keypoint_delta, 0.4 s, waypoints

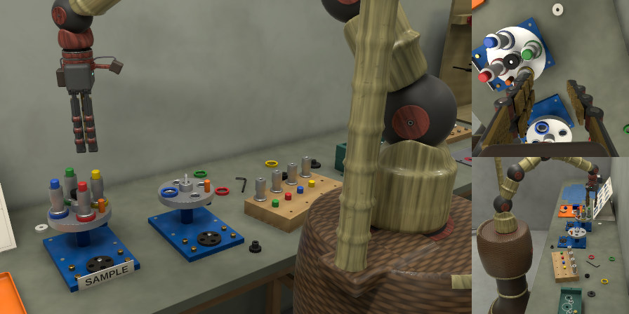R -336 376 1037, 1 100 0, -18 0 98, 49. Base. Camera 618, 0 37 93, 100 -1 0

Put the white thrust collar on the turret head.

R403532499505500502490500498 B500500500
